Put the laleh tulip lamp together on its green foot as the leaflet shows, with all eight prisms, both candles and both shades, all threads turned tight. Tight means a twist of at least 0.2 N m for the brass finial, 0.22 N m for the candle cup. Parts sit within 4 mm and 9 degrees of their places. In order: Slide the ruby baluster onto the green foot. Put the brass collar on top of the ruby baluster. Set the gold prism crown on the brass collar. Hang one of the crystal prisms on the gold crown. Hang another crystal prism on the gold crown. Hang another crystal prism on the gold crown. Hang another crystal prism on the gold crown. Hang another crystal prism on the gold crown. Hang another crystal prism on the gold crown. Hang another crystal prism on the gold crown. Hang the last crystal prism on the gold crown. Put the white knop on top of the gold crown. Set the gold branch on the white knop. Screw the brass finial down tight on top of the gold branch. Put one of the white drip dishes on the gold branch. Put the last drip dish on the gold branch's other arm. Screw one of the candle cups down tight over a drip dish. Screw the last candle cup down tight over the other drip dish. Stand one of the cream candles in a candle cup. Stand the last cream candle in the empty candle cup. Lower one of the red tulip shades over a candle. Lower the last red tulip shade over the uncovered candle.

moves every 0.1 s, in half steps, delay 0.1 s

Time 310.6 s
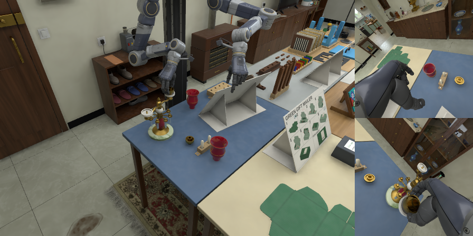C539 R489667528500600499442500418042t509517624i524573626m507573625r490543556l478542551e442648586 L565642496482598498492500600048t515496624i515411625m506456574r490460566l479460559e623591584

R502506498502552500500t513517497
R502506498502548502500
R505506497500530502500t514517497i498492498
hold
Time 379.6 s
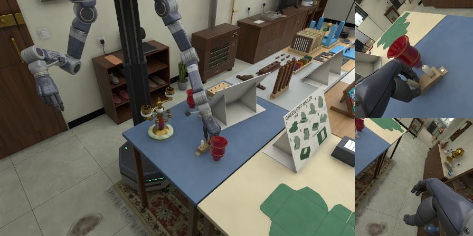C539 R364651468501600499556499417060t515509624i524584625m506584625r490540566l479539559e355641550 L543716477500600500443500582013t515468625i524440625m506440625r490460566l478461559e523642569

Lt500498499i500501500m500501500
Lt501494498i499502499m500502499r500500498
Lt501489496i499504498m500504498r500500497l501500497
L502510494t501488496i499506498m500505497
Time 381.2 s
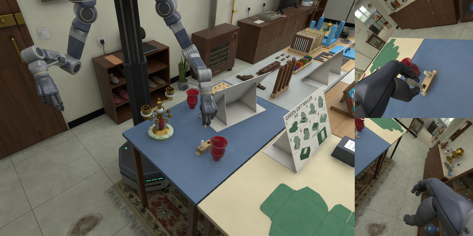C539 R364651468501600499556499417060t515509624i524584625m506584625r490540566l479539559e354641550 L535687484501600500484500599007t515465624i524443625m506442625r490459557l479459551e526643584

L464466532502538502500r500499499l500499499
L462470534502538502500
L462472534502536500500
L464472534502536500500e486504531
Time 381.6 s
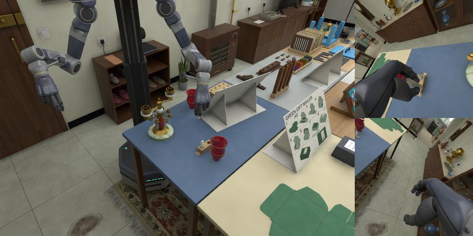C539 R364651468501600499556499417060t515509624i524584625m506584625r490540566l479539559e355641550 L526678493501600499512500599007t515465624i524443625m505442625r490458556l478458551e525643590

L464472536504538502500
L462472536504538502500
L462472536502536502500
L464472536502536502500
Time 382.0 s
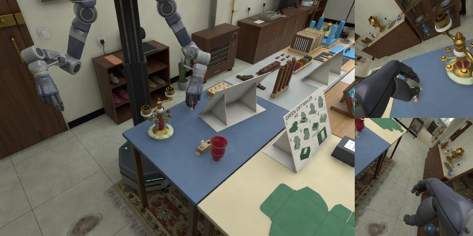C539 R364651468501600499556499417060t515509624i524584625m506584625r490540566l479539559e354641550 L517670501501600499539500592007t515465624i524443625m505442625r490458556l478458550e526642594

L464472536504538502500
L462472536504538500500
L462472536502536500500
L464470536502536502500
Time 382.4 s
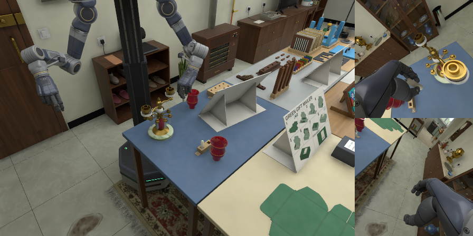C539 R364651468501600499556499417060t515509624i524584625m506584625r490540566l479539559e354641550 L508663510501600500563500578007t515465624i524443625m505442625r490458556l478458550e528641597

L464470536502536502500
L462472536502536500500
L462472536502536500500
L462474536502536502500
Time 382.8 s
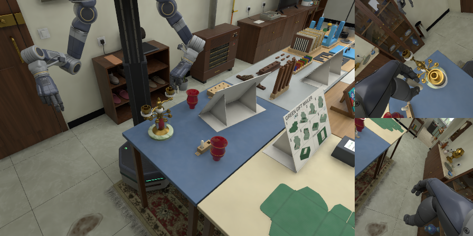C539 R364651468501600499556499417060t515509624i524584625m506584625r490540566l479539559e354641550 L499655519501600499582500558007t515465624i524443625m505442625r490458556l478458550e531639598

L464478536502534502500
L470490530502528500500e512492493
L481506519502520500500e504496496
L492512508502512502500
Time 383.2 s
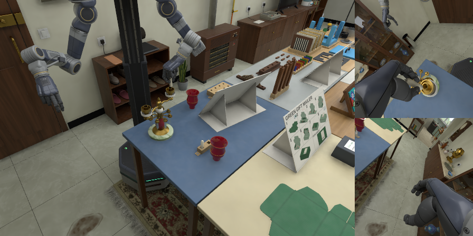C539 R364651468501600499556499417060t515509624i524584625m506584625r490540566l479539559e354641550 L491651527501600500593499537007t515465624i524443625m505442625r490458556l478458550e534637597

hold
hold
hold
L504506496
L506510496502500504500
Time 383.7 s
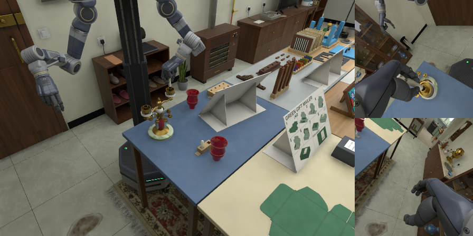C539 R364651468501600499556499417060t515509624i524584625m506584625r490540566l479539559e354641550 L490652528500600500594500534007t515465624i524443625m505442625r490458556l478458550e534637597

L508512496504500506500i498507497r500499500
L508512496504500508500
L508510496
L506510496502500502500
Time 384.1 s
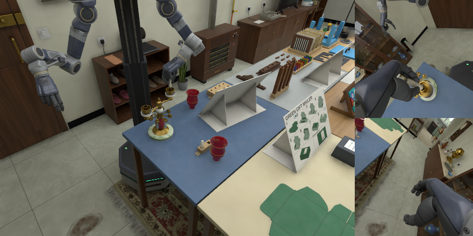C539 R364651468501600499556499417060t515509624i524584625m506584625r490540566l479539559e354641550 L490653528497600501594503534007t515465624i524443625m505442625r490457556l478458550e533637598

L502510496
L502508496
L504508496
L504510496
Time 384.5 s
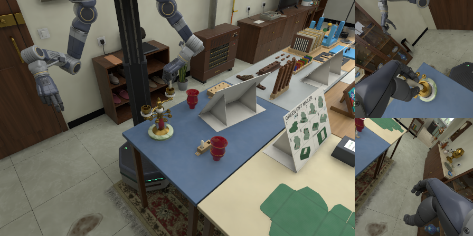C539 R364651468501600499556499417060t515509624i524584625m506584625r490540566l479539559e354641550 L491654528495600502594504534007t515465624i524443625m505442625r490457556l478458550e533638599

L504510496
L504510496
L504512496
L504514496
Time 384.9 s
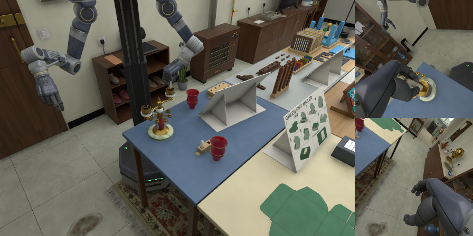C539 R364651468501600499556499417060t515509624i524584625m506584625r490540566l479539559e354641550 L491655528495600502594504534007t515465624i524443625m505442625r490457556l478458550e532638599

L502514496
L502514496
L504514496
L504514496
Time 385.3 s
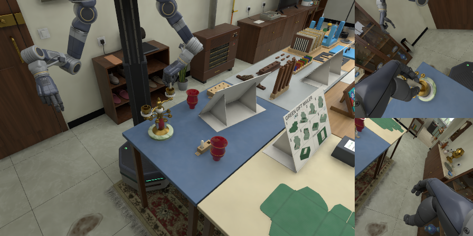C539 R364651468501600499556499417060t515509624i524584625m506584625r490540566l479539559e354641550 L491658528495600502594504534007t515465624i524443625m505442625r490457556l478458550e531638600

L504512496
hold
hold
Lt501492498i499505499m500504499
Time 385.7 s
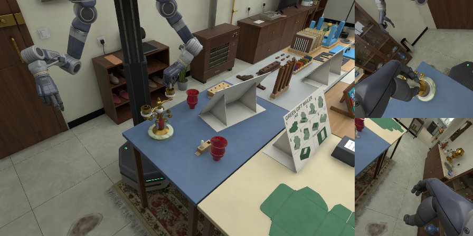C539 R364651468501600499556499417060t515509624i524584625m506584625r490540566l479539559e354641550 L491659528495600502594504534007t515465624i524443625m505442624r490457556l478458550e530638601

L504504494500502500500t500497499i500502499m500501499
Lt500501500i500499500m500499500
L504506496502500500500t500502500i500498500m500498500
Lt500503500i500497500m500497500
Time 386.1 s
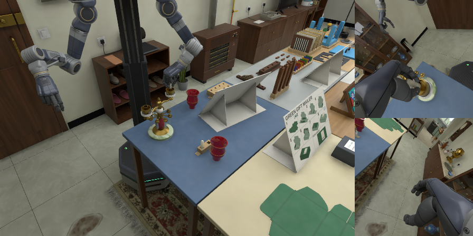C539 R364651468501600499556499417060t515509624i524584625m506584625r490540566l479539559e354641550 L491659528495600502594504534010t514466624i524442625m505441625r490457556l478458550e531638600

L504502496t500504500i500496500m500496500
L504490496t500507500i500491500m500492500r500502504l500502503
L504474496r500501503l500501503
L506450494500498500500r500502507l501502506
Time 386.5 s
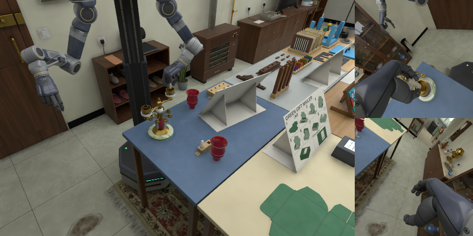C539 R364651468501600499556499417060t515509624i524584625m506584625r490540566l479539559e354641550 L491657528495600502594504534022t514472624i524435625m505435625r490458558l478459552e531638600

L509434488500492500500t501502500m501499500r500500504l500501503
L512442473500482500500r500500504
L513458453500472500500r500500502l500500502
L514474433502466498500r500500502
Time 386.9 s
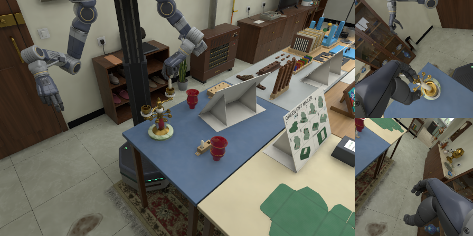C539 R364651468501600499556499417060t515509624i524584625m506584625r490540566l479539559e354641550 L492643524495600501590504543028t515475624i524432625m506432625r490459563l478461556e537636594

L515488423502462498500
L515498419500462500500r500500502l500500502e515488455
L517506419498462500500r500501501e510488459
L523516421498462498500
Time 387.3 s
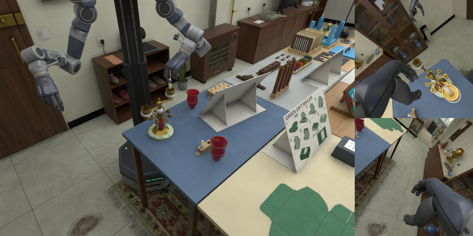C539 R364651468501600499556499417060t515509624i524584625m506584625r490540566l479539559e354641550 L495640508495600501574503567028t515475624i524432625m506432625r490459565l478461558e541632584

L526524425498462498500r500501501l501500501
L530532430498462498500
L534542434500462498500
L537550442500462498500
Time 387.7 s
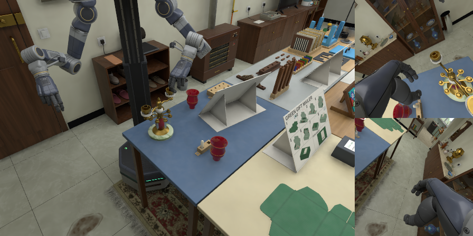C539 R364651468501600499556499417060t515509624i524584625m506584625r490540566l479539559e355641550 L500645493497600500552502585028t515475624i524432625m506432625r490460566l479461560e541632578

L539556448500462498500
L541560454500464498500
L542562460500464498500e476520505
L542566464500462498500e474520506
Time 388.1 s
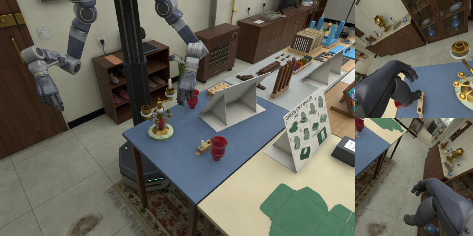C539 R364651468501600499556499417060t515509624i524584625m506584625r490540566l479539559e355641550 L508657483497600499526501597028t515475624i524432625m506432625r490460566l479461560e537635576

L542568468500462498500e470522506
L542570470500462498500e466524506
L544572472500462498500e466524504
L544572472500464498500
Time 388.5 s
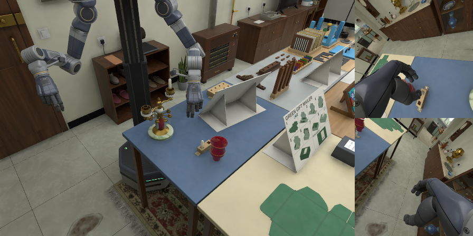C539 R364651468501600499556499417060t515509624i524584625m506584625r490540566l479539559e355641550 L517670477498600499496501600028t515475624i524432625m506432625r490460566l479461560e532638576

L542572472500464498500
L542572474502464498500
L540574474502462498500
L538574474502462498500
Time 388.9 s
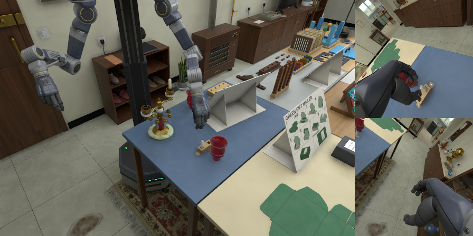C539 R364651468501600499556499417060t515509624i524584625m506584625r490540566l479539559e354641550 L526684471499600500468500595028t515475624i524432625m506432625r490460566l479461560e528640573

L535574476502464498500
L529564482500472498500
L519552487500480498500
L510532493500488500500
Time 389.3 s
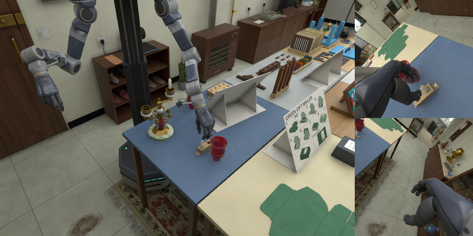C539 R364651468501600499556499417060t515509624i524584625m506584625r490540566l479539559e354641550 L533697468500600500446500584028t515475624i524432625m506432625r490460566l479461560e525640566

L504516496
hold
hold
hold
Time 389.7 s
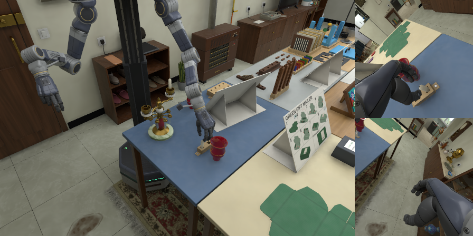C539 R364651468501600499556499417060t515509624i524584625m506584625r490540566l479539559e354641550 L533699467500600500443500582028t515475624i524432625m506432625r490460566l479461560e524640565

hold
hold
L502510496
Le495506516
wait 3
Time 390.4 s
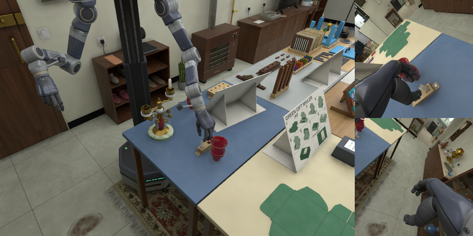C539 R364651468501600499556499417060t515509624i524584625m506584625r490540566l479539559e355641550 L533700468500600500443500582028t515475624i524432625m506432625r490460566l479461560e525640565

L502528494t500497500i500501500r500500499
L504548494502502500500t500493499i499503500m500502500r500499498l500500498
L504560496t500498500i500501500m500500501r500500499l500500499
L502564494t500502500l500500501
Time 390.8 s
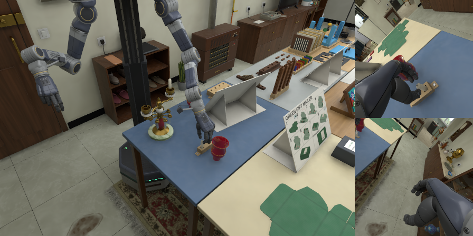C539 R364651468501600499556499417060t515509624i524584625m506584625r490540566l479539559e355641550 L533705468500600500443500582022t515471624i523434625m506433625r490460565l479461559e525640564

L502562494r500500501l500500501
L502554494
L502536496
hold
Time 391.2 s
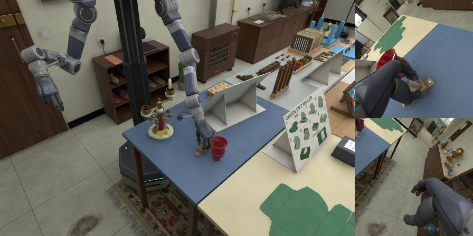C539 R364651468501600499556499417060t515509624i524584625m506584625r490540566l479539559e355641550 L533716468500600500443500582026t515474624i524433625m507432626r491460566l479461560e523639560

hold
L502510494502500500500
hold
Lm500501499
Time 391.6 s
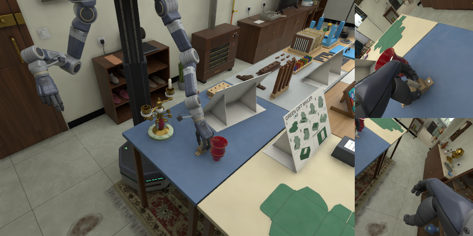C539 R364651468501600499556499417060t515509624i524584625m506584625r490540566l479539559e355641550 L533716468500600500443500582026t515474624i524433625m507432626r491460566l479461560e522639560

hold
hold
L502510496
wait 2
Lm499499501
hold
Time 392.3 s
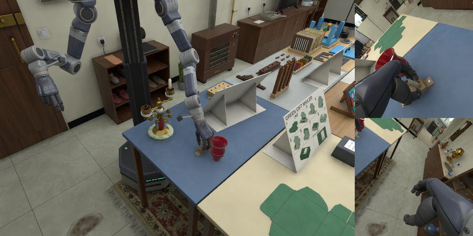C539 R364651468501600499556499417060t515509624i524584625m506584625r490540566l479539559e355641550 L533716468500600501443500582026t515474624i524433625m507433625r491460566l479461560e522639560

hold
hold
L502510494t500494500i500506500m501507500
L500510494500502500500t500496500i500504500m501503499
Lt500495499i499502500m500503499r500500499l500500499
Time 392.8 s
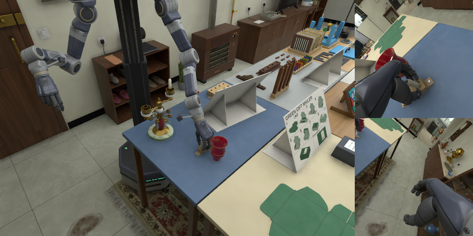C539 R364651468501600499556499417060t515509624i524584625m506584625r490540566l479539559e355641550 L533716468500600501443500582024t515473624i524434625m506434626r491460566l479461560e522639560

L502510494t501491498i499504499m500504498r500500497l500500497
Lt500499500i500503500m500503500r499500500l500501500
Lt500499501i501504500m500503501l500500501
Lt499505501i501503500m500503501r500500502
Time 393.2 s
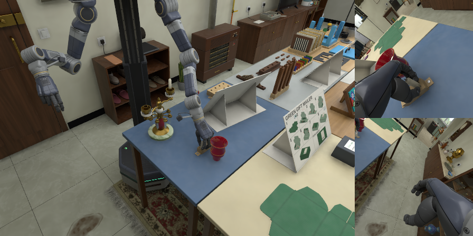C539 R364651468501600499556499417060t515509624i524584625m506584625r490540566l479539559e355641550 L533716468501600500444500583012t516466623i523439625m506439624r490460564l479461558e522639560

L502510494t500501500i500499500m500499500
L502508494502500500500t500494499i499502500m500502499r500500499l501500499
L502502496t501488497i499504499m500504498r500500497l501500497
L502480496t500498500i500502500m500502500r500500501l501500500
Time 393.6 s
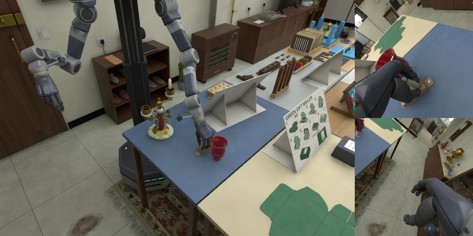C539 R364651468501600499556499417060t515509624i524584625m506584625r490540566l479539559e355641550 L533716468501600500443500582013t515468624i524440625m506440625r490460566l479461559e522639560

L500456496t500499500r500500501l500500501
L490430497500504502500t500495499i499503499m500502499r500500499l500499500e503514544
L478414503500506502500t501488497i499505498m499505498r500500497l500500497
L459412508502508500500t501489496
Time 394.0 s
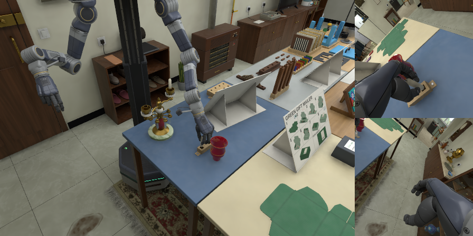C539 R364651468501600499556499417060t515509624i524584625m506584625r490540566l479539559e355641550 L532704468500600500444500583010t515467624i524441625m506441625r490460565l479461559e524640564

L441420511502510500500t501488496i499506498m500506498r500500497l501500498
L429428514502510500500i499507498r500500497l501499498
L421436515502508500500l501499498e481512511
L415442517502508500500r500500497l500500498e484508501
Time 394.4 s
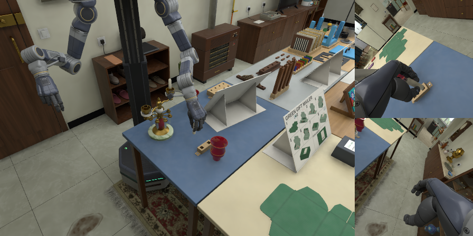C539 R364651468501600499556499417060t515509624i524584625m506584625r490540566l479539559e355641550 L520685471501600500450501586008t515465624i524442625m506442625r490460561l479460555e522642569

L411448517502510502500t501489497l500500498e482506491
L409448517502510502500e483502481
L409448519502508500500r500499498l500499498e486496469
L411448519502508500500
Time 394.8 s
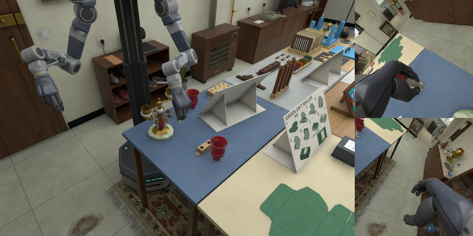C539 R364651468501600499556499417060t515509624i524584625m506584625r490540566l479539559e354641550 L500671475500600500455500589008t515465624i524442625m507442625r490460559l479460553e520643568

L413448517502510500500
L413448517502510500500r499499499l500499499
L411450517502508502500
L415458517502508502500e470474422
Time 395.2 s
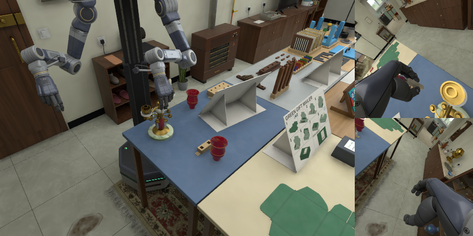C539 R364651468501600499556499417060t515509624i524584625m506584625r490540566l479539559e355641550 L480658480501600500461500592008t515465624i524442625m507442625r490459557l479459551e518641559

L425468516500508500500r500498499e466472426
L449488511500506500500
L474508504
L492512500
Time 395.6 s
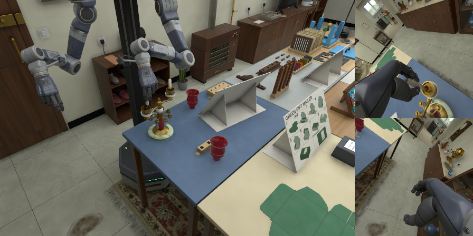C539 R364651468501600499556499417060t515509624i524584625m506584625r490540566l479539559e355641550 L463651484501600500466501594008t515465624i524442625m507442625r490457556l478458551e514638550

hold
hold
hold
hold
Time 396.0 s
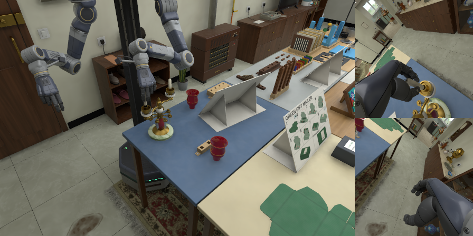C539 R364651468501600499556499417060t515509624i524584625m506584625r490540566l479539559e355641550 L462652484500600500466500594008t515465624i524442625m507442625r490457556l478458551e514638549

hold
L504506496
hold
hold
L504504496
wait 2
L504508498
L504510500496500500500
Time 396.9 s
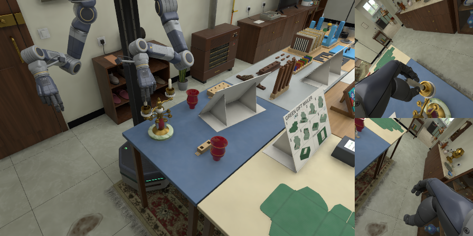C539 R364651468501600499556499417060t515509624i524584625m506584625r490540566l479539559e355641550 L462652484500600500466500594008t515465624i524442625m507442625r490457556l478458551e514638549

L504512500494500500500
L504512500494500500500
L504512498496500500500
L504512498498500500500
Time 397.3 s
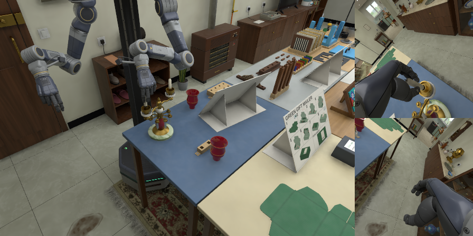C539 R364651468501600499556499417060t515509624i524584625m506584625r490540566l479539559e355641550 L462653484501600496466504594008t515465624i524442625m507442625r490457556l478458551e514639552

L504510496
L502510496
L504510498
L504510498
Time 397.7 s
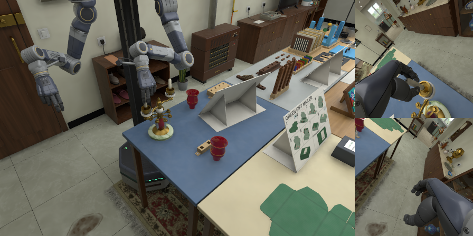C539 R364651468501600499556499417060t515509624i524584625m506584625r490540566l479539559e355641550 L462654484501600495466505594008t515465624i524442625m507442625r490457556l478458551e514640553

L504510498
L504514498
L504514496
L504514496
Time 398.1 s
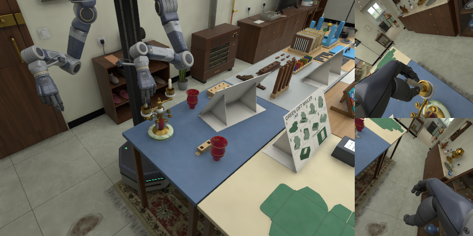C539 R364651468501600499556499417060t515509624i524584625m506584625r490540566l479539559e355641550 L462656484501600495466505594008t515465624i524442625m507442625r490457556l478458551e514640554

L504514498
L504514498
L504514496
L504514496
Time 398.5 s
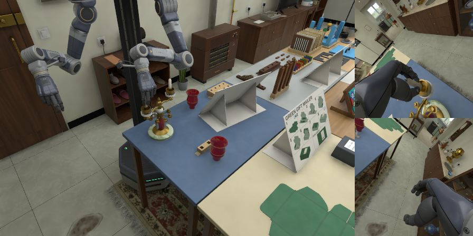C539 R364651468501600499556499417060t515509624i524584625m506584625r490540566l479539559e355641550 L462658484501600495466505594008t515465624i524442625m507442625r490457556l478458551e513641555

L504512498t502488496
hold
hold
Lt501494498i499503499m500503499
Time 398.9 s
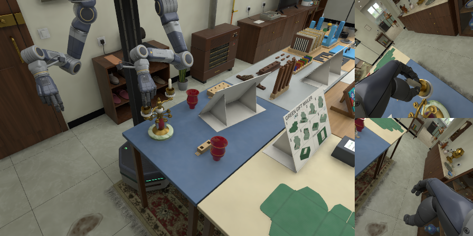C539 R364651468501600499556499417060t515509624i524584625m506584625r490540566l479539559e355641550 L462659484501600495466505594008t516465624i524442625m507442625r490457556l478458551e513641556

L504508498500502500500t499500500i500501500m500501500
Lt500502500i500499500m500498500
L504508498502500500500t500503500i500497500m500497500
Lt500503500i500496500m500496500
